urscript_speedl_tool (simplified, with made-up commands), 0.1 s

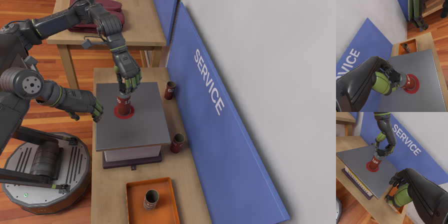R -179 555 400, 0 100 4, 88 -2 47, 34, tips 15 22 124, 21 71 126, 4 72 126, -13 72 122, -27 73 109. L -76 590 576, 1 100 0, -67 1 75, 29, tips 18 -25 124, 21 -70 126, 4 -67 125, -13 -62 122, -28 -63 110. Base. Camera 957, 12 77 62, 99 -16 0

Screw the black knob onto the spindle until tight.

right: speedl(in_tool([0.000, 0.000, 0.000, 0.00, 0.00, 0.00]), a=5)
right: rq_move(165)
right: set_thumb([0.000, 0.000, 0.000])
right: set_index([0.000, 0.000, 0.000])
right: set_middle([0.000, 0.000, 0.000])
right: set_ring([0.000, 0.000, 0.000])
right: set_little([0.000, 0.000, 0.000])
left: speedl(in_tool([-0.002, 0.007, 0.010, 0.00, 0.00, 0.00]), a=5)
left: rq_move(167)
left: set_thumb([0.000, 0.027, 0.001])
left: set_index([0.001, -0.020, 0.001])
left: set_middle([-0.002, -0.020, 0.000])
left: set_ring([0.000, -0.030, 0.000])
left: set_little([0.000, -0.030, 0.000])
set_base([0.000, 0.000, 0.00])
